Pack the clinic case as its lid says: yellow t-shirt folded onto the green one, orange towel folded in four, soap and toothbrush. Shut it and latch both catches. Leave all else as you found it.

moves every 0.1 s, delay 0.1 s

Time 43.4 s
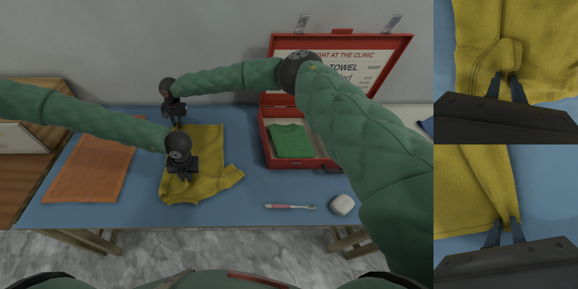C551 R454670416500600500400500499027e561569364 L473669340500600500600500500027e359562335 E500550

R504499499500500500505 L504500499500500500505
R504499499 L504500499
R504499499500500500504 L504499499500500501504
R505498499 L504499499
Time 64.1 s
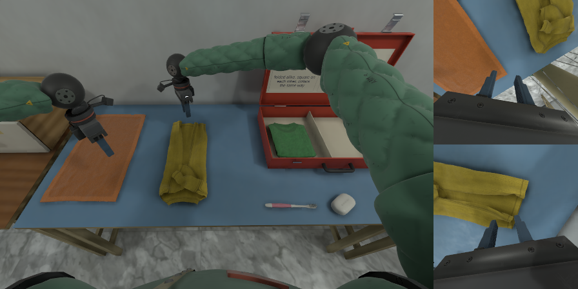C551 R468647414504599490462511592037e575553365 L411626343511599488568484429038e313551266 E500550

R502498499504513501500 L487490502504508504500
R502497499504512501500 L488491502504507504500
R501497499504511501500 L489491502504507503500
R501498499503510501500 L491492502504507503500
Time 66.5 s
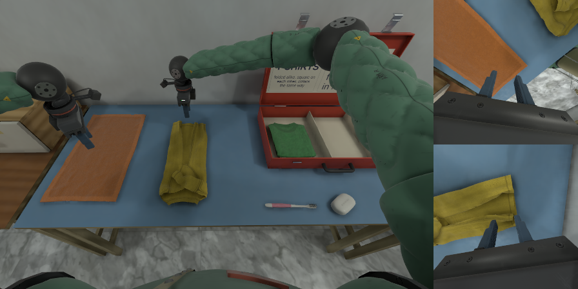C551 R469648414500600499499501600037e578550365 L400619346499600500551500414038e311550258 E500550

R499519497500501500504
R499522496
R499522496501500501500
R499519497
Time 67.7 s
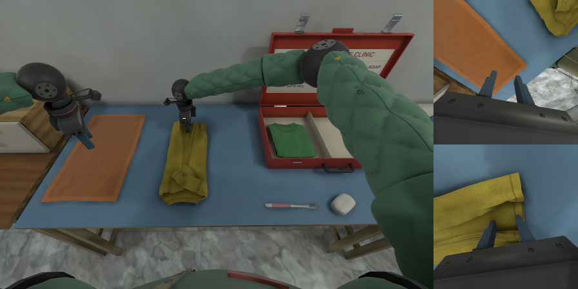C551 R468670412500600500499500600041e575563365 L400619346499600500551500414038e311550258 E500550

R501500499
R501499499
hold
hold
hold
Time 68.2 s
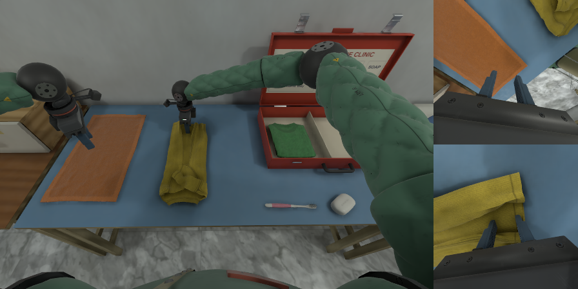C551 R468671412500600500499500600041e574563365 L400619346499600500551500414038e311550258 E500550

R501499499
R501500499
R501501499
R501502499
R501502499500500500496
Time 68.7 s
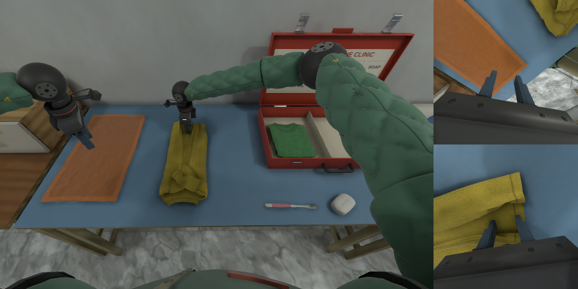C551 R468671412500600500499500600041e574564365 L400619346499600500551500414038e311550258 E500550

R501502498
R501502496500500500491
R501502496
R501502496500500500496
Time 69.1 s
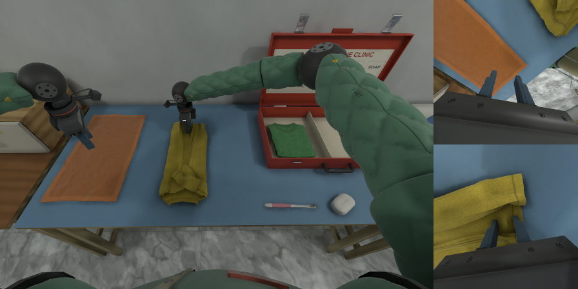C551 R467671412500600501499499600032e574564365 L400619347499600500551500414038e311551258 E500550

R501502495
R501501495500500500495
R501501495
R501502496500500500495
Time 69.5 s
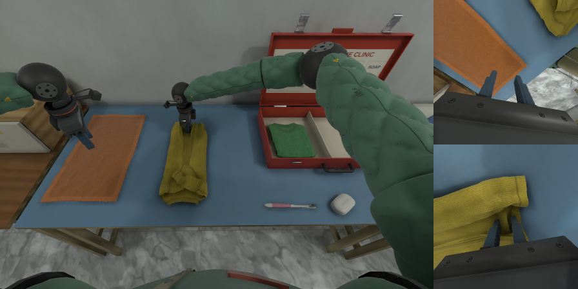C551 R467671410500600501500499600023e575564365 L400619346499600500551500414038e311550258 E500550

R501501495
R502501495500500500495
R502502495
R501502495499500500493
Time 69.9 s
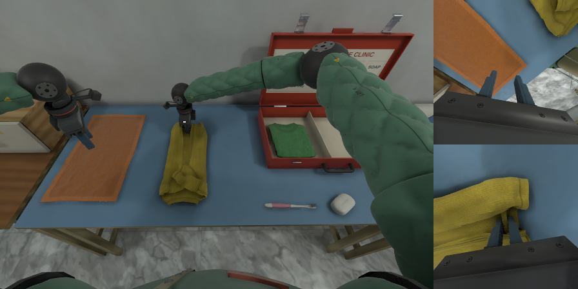C551 R468671409500600501500499600013e575563365 L400619346499600500551500414038e311551258 E500550

R501501493499500500493
R501502493
hold
hold
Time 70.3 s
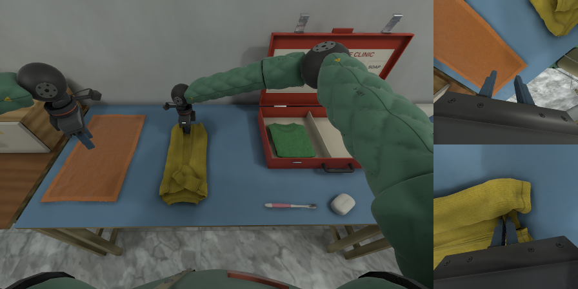C551 R467671408500600500500500600004e575563365 L400619346499600500551500414038e311550258 E500550

R501501498
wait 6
R501498498501500500500
hold
R502495498501500500500
R502491498502500500500
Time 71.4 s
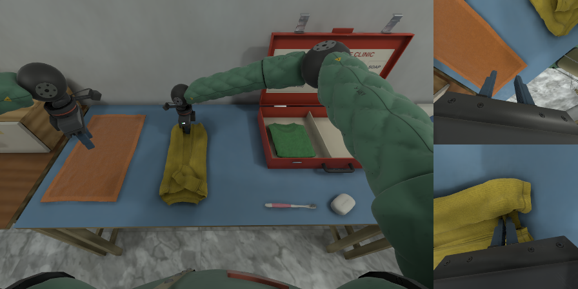C551 R468671407500600502500498600004e576562365 L400619346499600500551500414038e311550258 E500550

R501488498503500500500
R501486497504500500500
R501484496504500500500
R501483495505500500500
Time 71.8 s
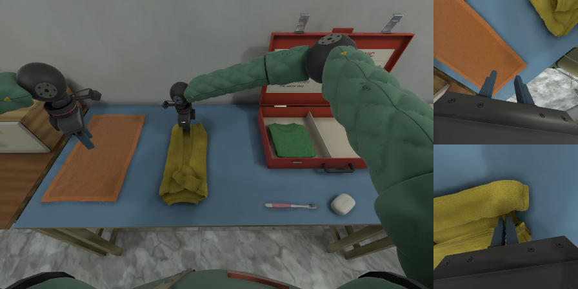C551 R468666407500600506500494600004e577559365 L400619346499600500551500414038e311550258 E500550

R501481495505500500500
R502479494506500500500
R502477491507500500500
R502475488508500500500
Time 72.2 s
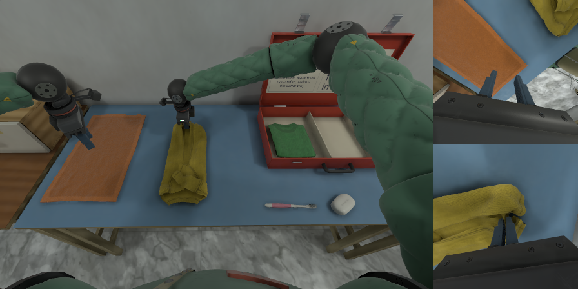C551 R468657404500599516500484599004e580550365 L400619346499600500551500414038e311550258 E500550

R501475484508500500500
R501475481508500500500
R501478479508500500500e498482499
R501482479507500500500
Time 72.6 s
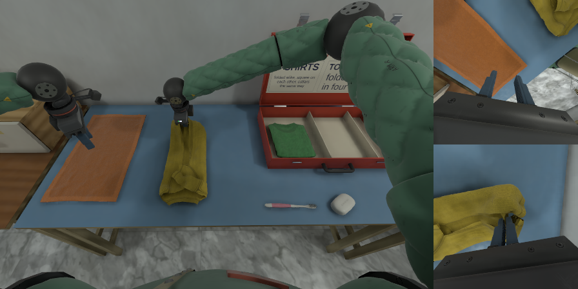C551 R468647396500596528500472596004e582540364 L400619346499600500551500414038e311550258 E500550

R501485478507500500500
R502487477507500500500
R502487475507500500500
R502487473507500500500
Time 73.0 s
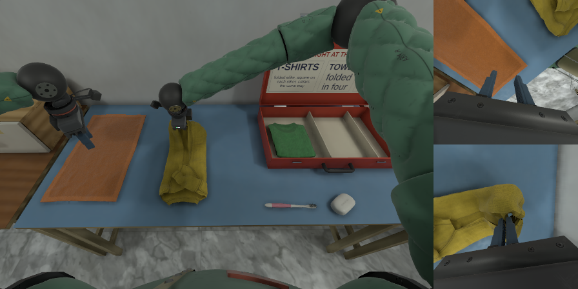C551 R468641386500592539500461592004e582534363 L400619346499600500551500414038e311550258 E500550

R501490473507500500500e490491500
R501491472507500500500e488492500
R501493471506500500500
R502497472506500499500
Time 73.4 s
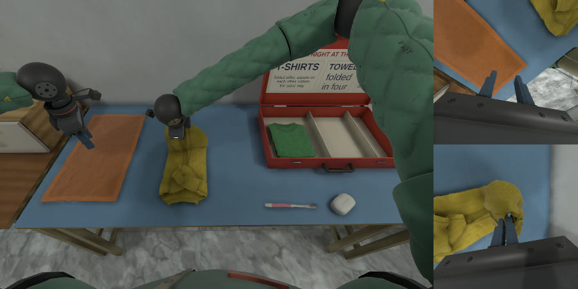C551 R469638375499588548500452588004e580530363 L400619347499600500551500414038e311550259 E500550

R502500472506500499500
R502502471506500500500
R501504471507500500500
R501506471507500500500
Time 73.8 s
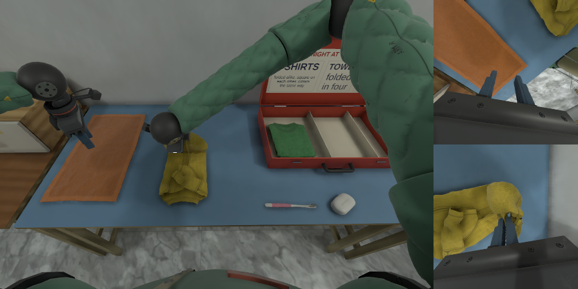C551 R469639363500583556499444583004e574531364 L400619347499600500551500414038e311550259 E500550

R501507471506500500500e479509503
R501508472506500500500e476511502
R501509475505500500500e479513502
R501511475505500500500e479515502
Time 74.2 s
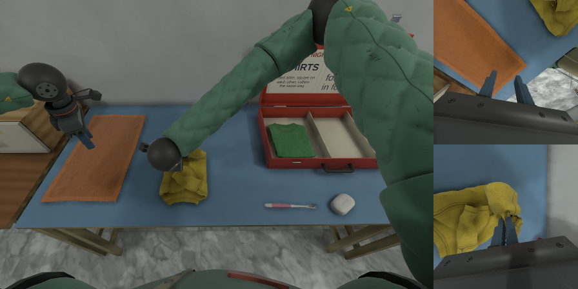C551 R469643351500577563499437577004e565536365 L400619347499600500551500414038e311551259 E500550

R501512478505501500500e478515502
R501515478505501500500
R501516480505500500500
R501517481504500500500
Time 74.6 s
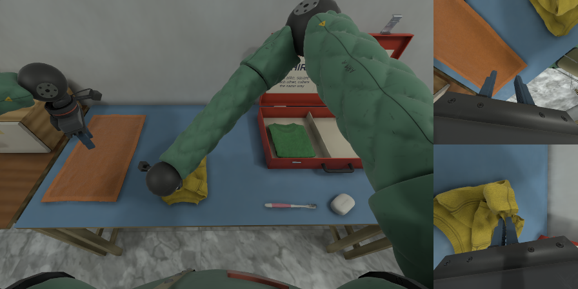C551 R469650342500573569500431573004e556543365 L400620347499600500551500414038e311551259 E500550

R501516484503500500500
R501515487
R501513490
R502512492
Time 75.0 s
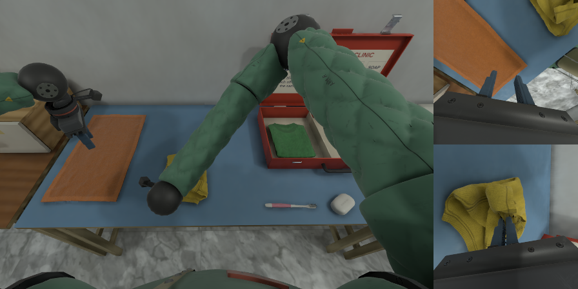C551 R469657337500571571500429571004e551549365 L400620347499600500551500414038e311551259 E500550

R501509494
R501507496
R501507496
R501505497
